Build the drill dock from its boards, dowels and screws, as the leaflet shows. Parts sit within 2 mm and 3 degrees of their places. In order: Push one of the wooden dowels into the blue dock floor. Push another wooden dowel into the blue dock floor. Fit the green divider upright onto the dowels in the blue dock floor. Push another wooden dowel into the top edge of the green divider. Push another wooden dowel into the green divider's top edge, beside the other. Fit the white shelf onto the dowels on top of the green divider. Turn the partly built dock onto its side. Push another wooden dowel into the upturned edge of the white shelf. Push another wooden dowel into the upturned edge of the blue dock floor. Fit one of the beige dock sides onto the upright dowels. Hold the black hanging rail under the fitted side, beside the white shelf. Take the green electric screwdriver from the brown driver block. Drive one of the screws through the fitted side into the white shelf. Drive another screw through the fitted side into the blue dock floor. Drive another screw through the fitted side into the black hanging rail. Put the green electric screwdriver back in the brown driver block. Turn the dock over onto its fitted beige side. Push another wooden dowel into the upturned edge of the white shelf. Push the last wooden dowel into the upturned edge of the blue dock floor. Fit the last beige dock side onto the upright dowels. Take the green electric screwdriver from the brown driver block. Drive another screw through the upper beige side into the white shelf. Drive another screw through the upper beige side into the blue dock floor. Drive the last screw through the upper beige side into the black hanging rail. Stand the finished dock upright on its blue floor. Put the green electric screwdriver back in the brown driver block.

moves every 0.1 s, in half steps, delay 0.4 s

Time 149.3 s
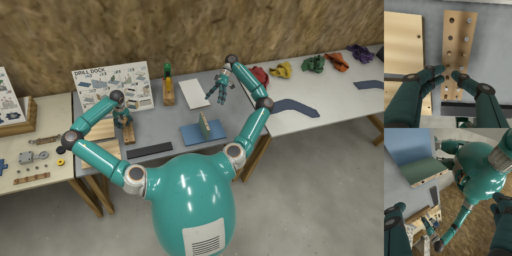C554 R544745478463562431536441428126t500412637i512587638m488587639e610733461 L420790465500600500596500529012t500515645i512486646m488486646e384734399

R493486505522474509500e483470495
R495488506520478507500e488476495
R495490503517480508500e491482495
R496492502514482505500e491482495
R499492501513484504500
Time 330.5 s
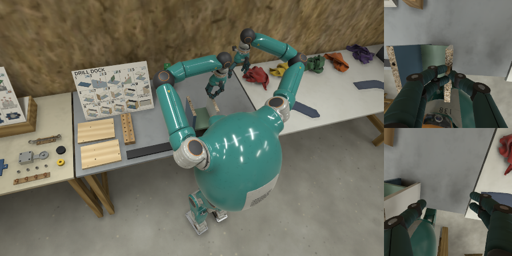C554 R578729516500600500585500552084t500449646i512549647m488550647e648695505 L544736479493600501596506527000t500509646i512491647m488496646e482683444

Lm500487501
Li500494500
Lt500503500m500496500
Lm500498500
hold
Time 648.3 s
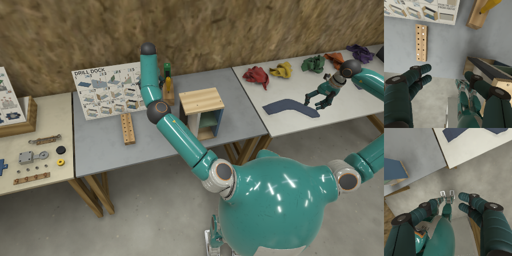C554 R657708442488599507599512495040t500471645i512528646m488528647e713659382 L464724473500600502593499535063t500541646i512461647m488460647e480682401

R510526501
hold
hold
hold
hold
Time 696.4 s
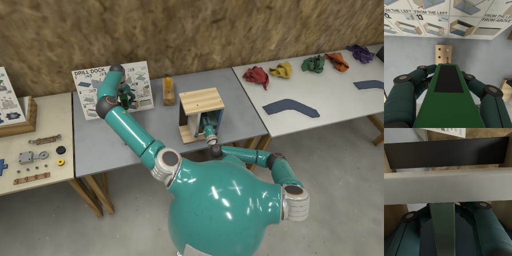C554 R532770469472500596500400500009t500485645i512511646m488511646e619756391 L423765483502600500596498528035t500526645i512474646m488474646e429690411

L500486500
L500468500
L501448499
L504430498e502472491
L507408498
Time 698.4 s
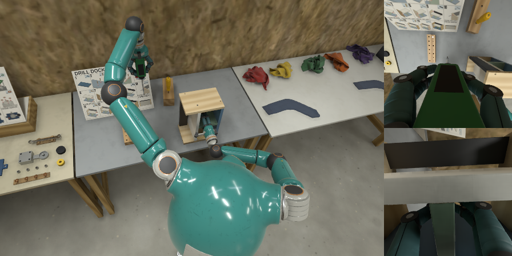C554 R532770469473500596500400500009t500485645i512511646m488511646e619756391 L455699479501600500596499528035t500526645i512474646m488474646e440667410

L608472487e555472514
L608478487
L610484488
L611486487
L611490487
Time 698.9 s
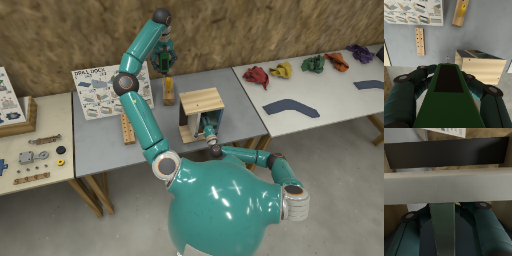C554 R532770469473500596500400500009t500485645i512511646m488511646e619756391 L483687475501600500596499528035t500526645i512474646m488474646e452660414

L611492487
L611496487
L613500488
L613506488e585496504
L603510487e579498501
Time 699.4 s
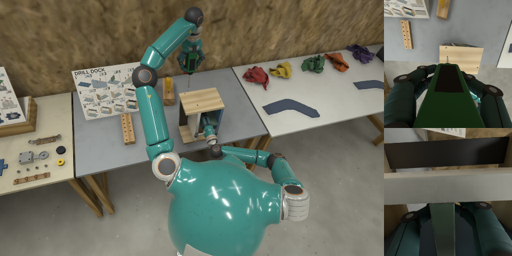C554 R532770469473500596500400500009t500485645i512511646m488511646e619756391 L513683472501600500596499528035t500526645i512474646m488474646e469655419

L583514488e564502501
L559520494
L534522495
L514522499
L503512500
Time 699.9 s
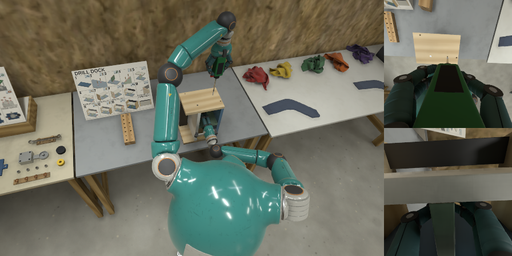C554 R532770469472500596500400500009t500485645i512511646m488511646e619756391 L544684468501600500596499528035t500526645i512474646m488474646e492654421

hold
hold
L501500501
L501506501
L502512504501500501500
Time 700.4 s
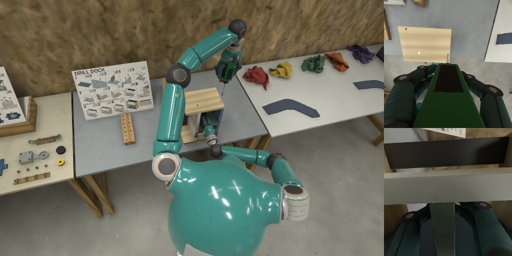C554 R532770469472500596500400500009t500485645i512511646m488511646e619756391 L553690467501600500596499528035t500526645i512474646m488474646e497656422

L502512504
L501514501
L500516500
L499514499
L499510499
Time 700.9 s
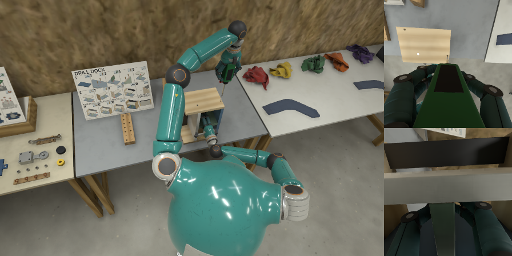C554 R532770469472500596500400500009t500485645i512511646m488511646e619756391 L553691468501600500596499528035t500526645i512474646m488474646e497656423

L500506500
L500504500
L500502500
hold
hold
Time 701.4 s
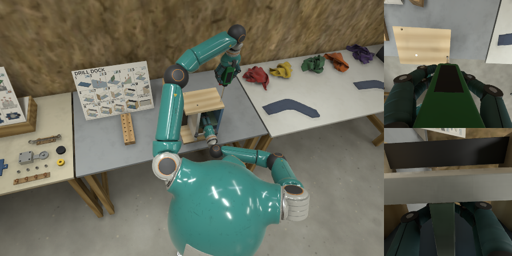C554 R532770469472500596500400500009t500485645i512511646m488511646e619756391 L553695468501600500596499528035t500526645i512474646m488474646e495657424

hold
L500500497
L500506497
L500510500
L500512500
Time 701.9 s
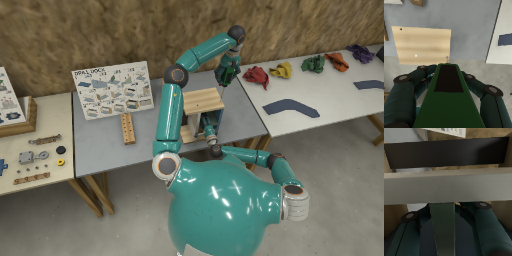C554 R532770469472500596500400500009t500485645i512511646m488511646e619756391 L553696468501600500596499528035t500526645i512474646m488474646e495658424

L500512500
L500518500
L500522500
L501528501
L500532503
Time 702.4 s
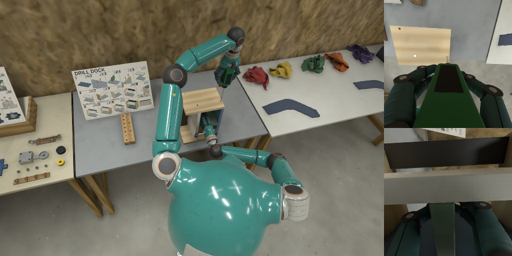C554 R532770469472500596500400500009t500485645i512511646m488511646e619756391 L553698468501600501596499528035t500526645i512474646m488474646e494658424

L500534503
L502536504
L500536506
hold
hold
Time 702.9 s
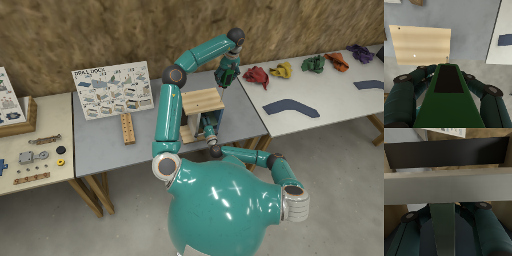C554 R532770469473500596500400500009t500485645i512511646m488511646e619756391 L553698467502600501596498528035t500525645i512473646m488474646e494658424

hold
hold
hold
L500532503
L500532503
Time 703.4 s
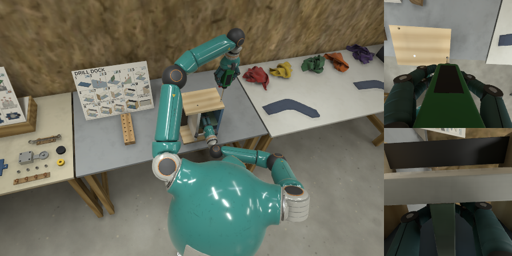C554 R532770469473500596500400500009t500485645i512511646m488511646e619756391 L553699468501600501596498529035t500525645i512473646m488474646e494658425

hold
L502534504
hold
L500534506
L500534506
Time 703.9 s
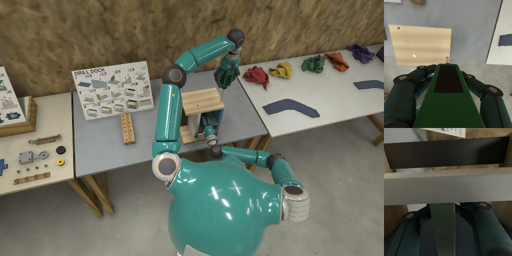C554 R532770469473500596500400500009t500485645i512511646m488511646e619756391 L553699467501600501596498529035t500525645i512473646m488474646e493658425

L500536506
hold
L500536506
L502536504
L500538506
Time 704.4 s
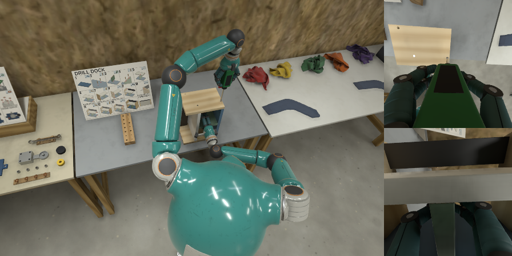C554 R532770469473500596500400500009t500485645i512511646m488511646e619756391 L553700467501600501596498529035t500525645i512473646m488474646e493659425

hold
hold
L500538506
hold
hold
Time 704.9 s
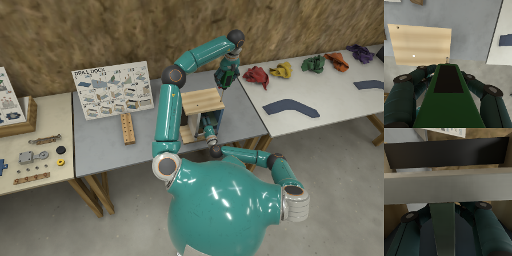C554 R532770469473500596500400500009t500485645i512511646m488511646e619756391 L553700467501600501596498529035t500525645i512473646m488474646e493659425

L500538506
hold
L500538506
hold
L500538506
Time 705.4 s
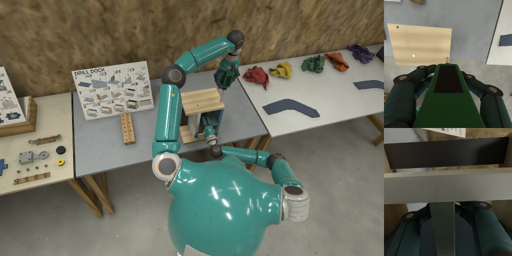C554 R532770469473500596500400500009t500485645i512511646m488511646e619756391 L553701467501600501596498529035t500525645i512473646m488474646e493659425

L500538506
L500538506
L500538506
Rt500540473i500466478 L500538506
L500538506
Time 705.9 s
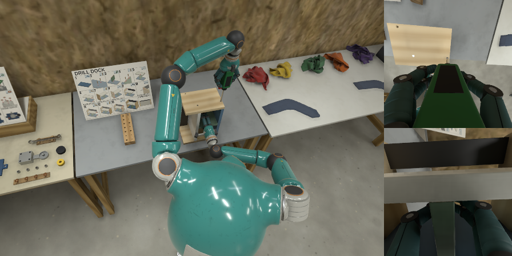C554 R532770469473500596500400500009t500485645i512511646m488511646e619756391 L553701467501600501596498529035t500525645i512473646m488474646e493659425

L500538506
L500538506
L500538506
L500540506
hold
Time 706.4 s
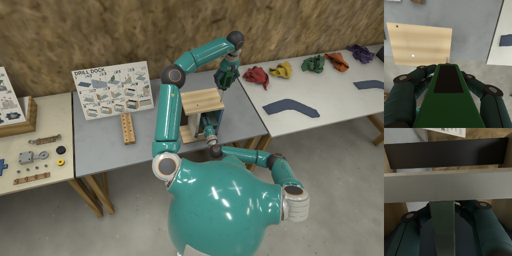C554 R532770469473500596500400500009t500485645i512511646m488511646e619756391 L553701467501600501596498529035t500525645i512473646m488474646e493659425

hold
hold
hold
hold
hold
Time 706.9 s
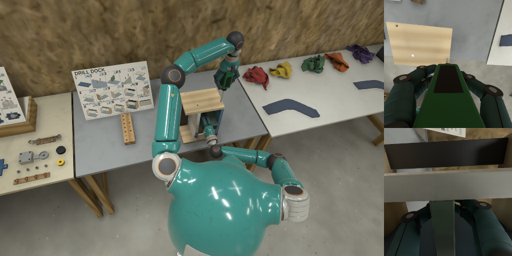C554 R532770469473500596500400500009t500485645i512511646m488511646e619756391 L553702467501600501596498530035t500525645i512473646m488474646e492659425

hold
hold
L500538506
L500540506
hold
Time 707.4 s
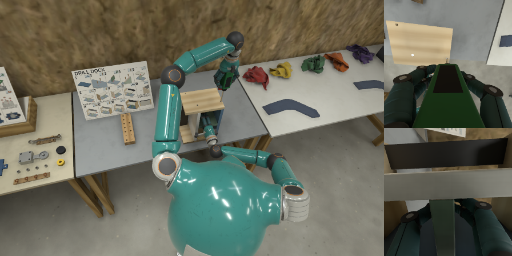C554 R532770469473500596500400500009t500485645i512511646m488511646e619756391 L553702467501600501595498531035t500525645i512473646m488474646e492659426

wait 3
L499512507
L496484507
L479452508501504499500
L455424508503504494500
L427428510500504492500
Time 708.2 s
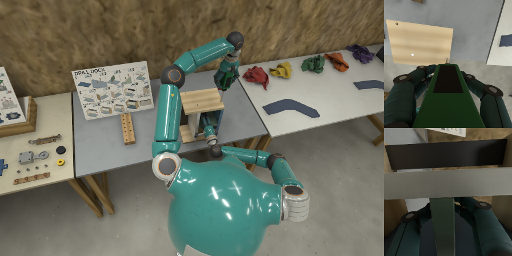C554 R532770469473500596500400500009t500485645i512511646m488511646e619756391 L553702467501600500595499530035t500525645i512473646m488474646e492659426

L406446515497504492500
L392464522497502492500
L388478520497502492500e428500487
L385490521497502495500
L385498521498500496500
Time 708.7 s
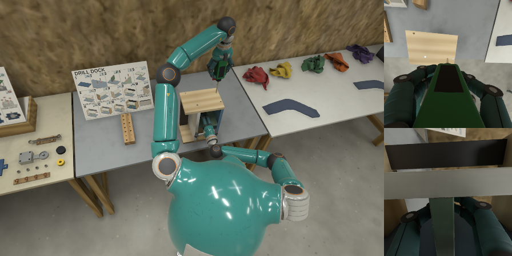C554 R532769469473500596500400500009t500485645i512511646m488511646e619756391 L541687470506600500596495528035t500526645i512474646m488474646e488656423

L386512522500500497500
L385518521500500497500
L386524519
L388532520500500500500
L392540522501500501500
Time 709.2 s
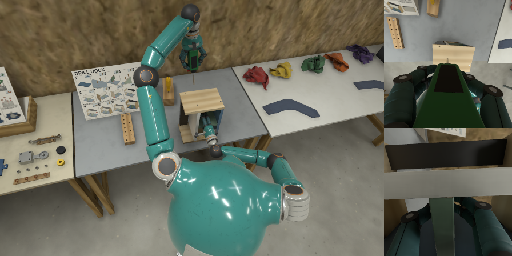C554 R532769469473500596500400500009t500485645i512511646m488511646e619756391 L510682475512599499596489527035t500525645i512474646m488474646e468657420

L393546520502500504500e457522488
L398552518e463522488
L400558518502498504500
L403564518502498504500
L406570518500500506500
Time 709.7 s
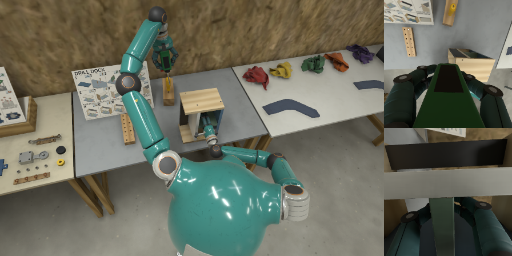C554 R532769469473500596500400500009t500485645i512511646m488511646e619756391 L479690481513599500596487526035t500525645i512474646m488474646e452664417

L410574516500500506500
L416578513500500506500
L420582514500500506500
L426586514500500506500
L430592512499500507500
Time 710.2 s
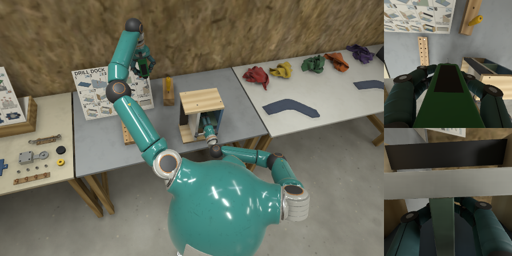C554 R532769469473500596500400500009t500485645i512511646m488511646e619756391 L452707486509600501596491527035t500525645i512474646m488474646e442671414

L436596512
L444602512500500506500
L452604508500500506500e498538511
L466598505e501534511
L479584505500500503500
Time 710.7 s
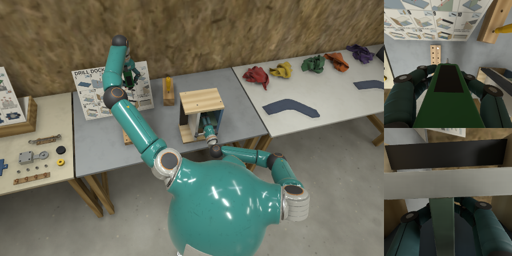C554 R532769469473500596500400500009t500485645i512511646m488511646e619756391 L431732490504600500596496527035t500525645i512474646m488474646e437681415

L489564503
L497544500
L500522500
L500506500
hold
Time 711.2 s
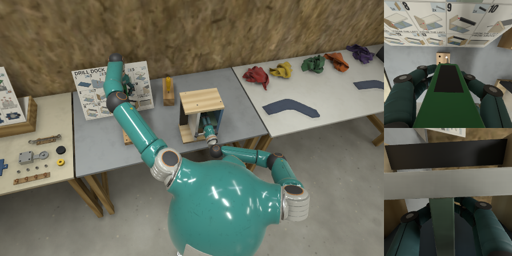C554 R532770469473500596500400500009t500485645i512511646m488511646e619756391 L421758492501600500596500526035t500525645i512474646m488474646e437692419

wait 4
L499500499
hold
hold
hold
L500498497
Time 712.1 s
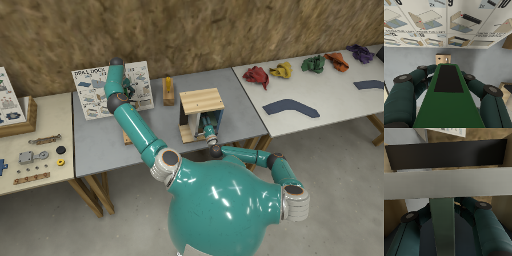C554 R532769469473500596500400500009t500485645i512511646m488511646e619756391 L421762492500600500596500526035t500526645i512474646m488474646e437695420

L500498494
L500500494500498500500
L501502493
L500502492501498499500
L498502493501498499500
L498504496
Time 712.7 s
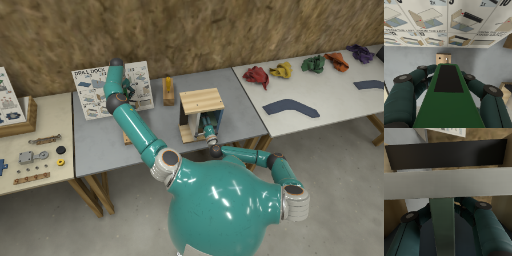C554 R532769469473500596500400500009t500485645i512511646m488511646e619756391 L421762491500600500596500527035t500525645i512474646m488474646e436694419

L501506499
L500506500
L500504500
L500506500
hold
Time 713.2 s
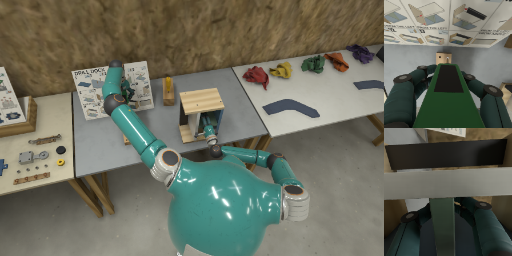C554 R532770469473500596500400500009t500485645i512511646m488511646e619756391 L421764490501600500596499528035t500525645i512474646m488474646e434694417

hold
hold
hold
hold
hold
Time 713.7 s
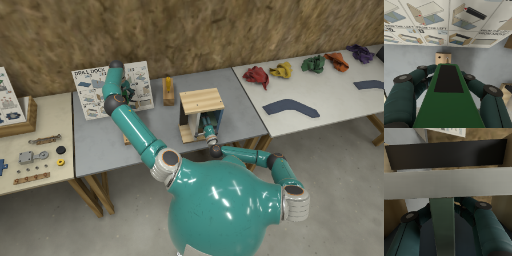C554 R532770469473500596500400500009t500485645i512511646m488511646e619756391 L421764490501600501596499528035t500525645i512474646m488474646e434694417

hold
hold
Ri500466477m500468480
hold
hold
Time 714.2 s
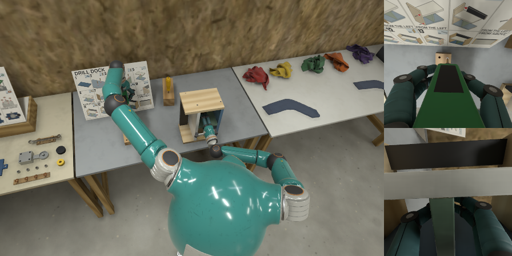C554 R532770469473500596500400500009t500485645i512511646m488511646e619756391 L421765490501600500596499528035t500525645i512474646m488474646e434694417

hold
hold
hold
hold
hold
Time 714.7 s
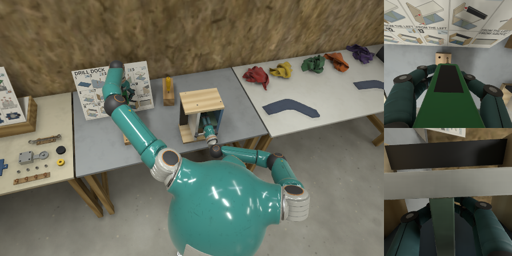C554 R532770469473500596500400500009t500485645i512511646m488511646e619756391 L421765490501600500596499528035t500525645i512474646m488474646e434694417

hold
hold
L499492499
L499480499
L500460500
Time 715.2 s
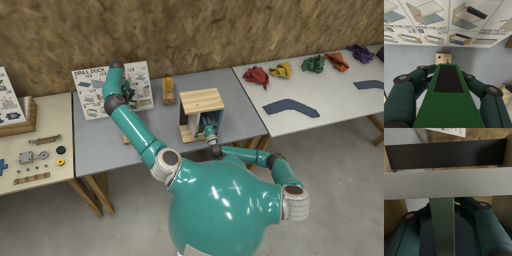C554 R532770469473500596500400500009t500485645i512511646m488511646e619756391 L421765490501600500596499528035t500525645i512473646m488474646e434694417

L503444500
L510426498500500497500
L521412495498500496500
L532406494500500494500
L542406492500500494500
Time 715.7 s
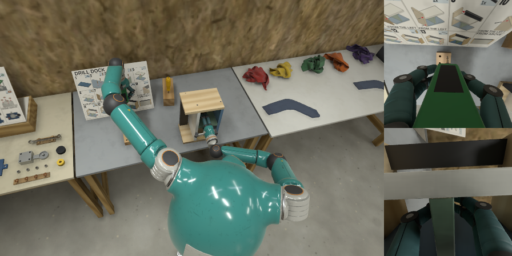C554 R532769469473500596500400500009t500485645i512511646m488511646e619756391 L421759490501600500596499528035t500526645i512474646m488474646e434693417

L551408492498500493500
L556412491498500493500
L562416491
L566418489498502496500e518464500
L570420490e524464503
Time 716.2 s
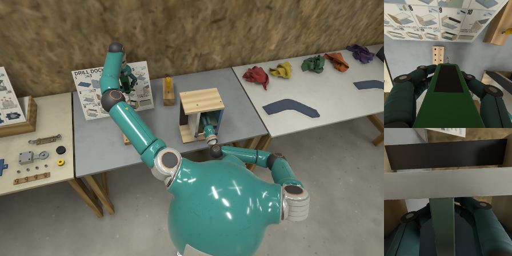C554 R532769469473500596500400500009t500485645i512511646m488511646e619756391 L429735488506600500596494528035t500525645i512474646m488474646e435684414

L573424490e526468507
L574428489499500499500e529470507
L577432489e532470510
L581434487497502500500e537470512
L584438487499502501500e540470512
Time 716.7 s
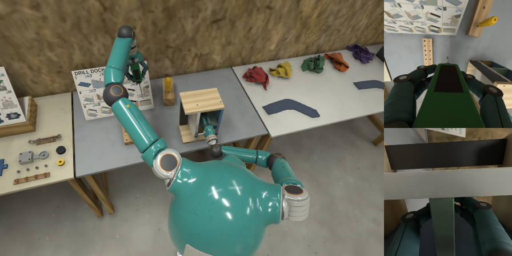C554 R532769469473500596500400500009t500485645i512511646m488511646e619756391 L447713486510600499596491527035t500525645i512474646m488474646e439675414

L587442487500500503500e542470510
L590446487500500503500e546470512
L593454486499500504500e552472511
L596460486500500506500
L598468486502498507500
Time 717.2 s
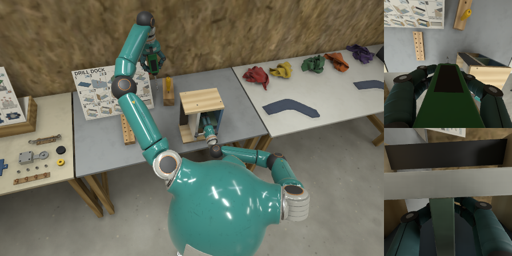C554 R532769469473500596500400500009t500485645i512511646m488511646e619756391 L470695483509600498596492527035t500525645i512474646m488474646e447667416

L597484488502498507500
L577500489502498504500
L552514493502500504500
L527522497501500501500
L513526498
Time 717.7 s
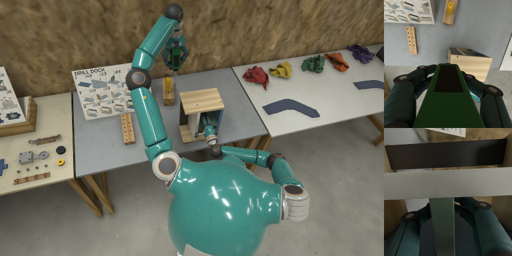C554 R532770469473500596500400500009t500485645i512511646m488511646e619756391 L496685479504600499596497528035t500525645i512474646m488474646e461659419

L504516498
L500504497500500500500
hold
hold
hold
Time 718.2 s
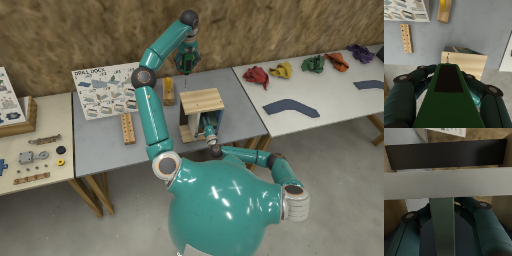C554 R532770469473500596500400500009t500485645i512511646m488511646e619756391 L506690478501600500596499528035t500525645i512474646m488474646e466659421

L500498508
L504498517
L502498513
L500498503
hold
hold
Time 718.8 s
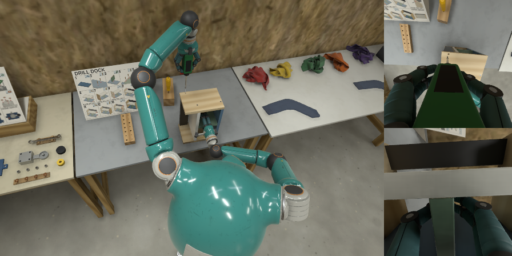C554 R532770469473500596500400500009t500485645i512511646m488511646e619756391 L506690478501600500596499528035t500525645i512474646m488474646e466660421

hold
L500502500
L500506500500498500500
L499510499
L500512497
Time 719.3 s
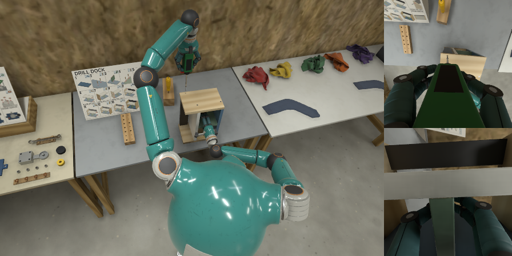C554 R532770469473500596500400500009t500485645i512511646m488511646e619756391 L507690480501600500596499528035t500525645i512474646m488474646e468660422

L501514499
L500514500
L499512499
L499510499
L500508500
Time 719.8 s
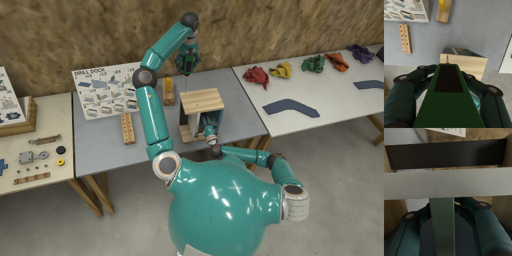C554 R532770469473500596500400500009t500485645i512511646m488511646e619756391 L507693480501600500596499529035t500525645i512474646m488474646e466661422

L500504500
hold
L499498499
hold
hold
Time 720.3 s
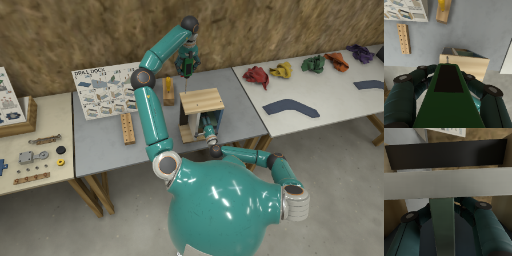C554 R532770469473500596500400500009t500485645i512511646m488511646e619756391 L507696480501600500596499529035t500525645i512474646m488474646e465662423

hold
L500504500
L500510500
L499512499
L499510499
L500516500
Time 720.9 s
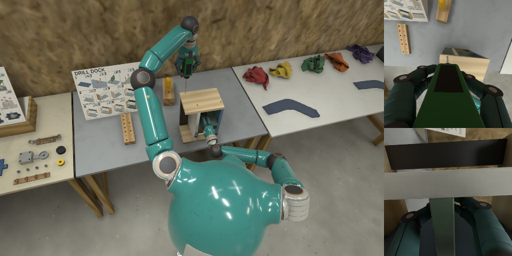C554 R532770469473500596500400500009t500485645i512511646m488511646e619756391 L507697480501600500596499529035t500525645i512474646m488474646e464662423

L500522500
L499528501
L499532501
L497534503
hold
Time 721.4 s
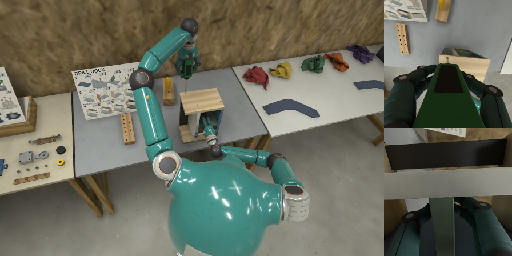C554 R532770469473500596500400500009t500485645i512511646m488511646e619756391 L507698480501600501596498529035t500525645i512473646m488474646e463663422

L499534504
hold
hold
hold
hold
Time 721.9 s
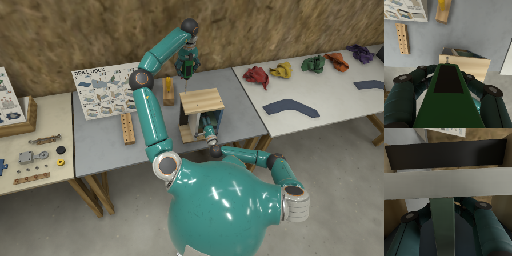C554 R532770469473500596500400500009t500485645i512511646m488511646e619756391 L507698479501600501596498529035t500525644i512473646m488474646e463663422

hold
hold
Rt500541472m500468481 L497530503
L497532503
hold
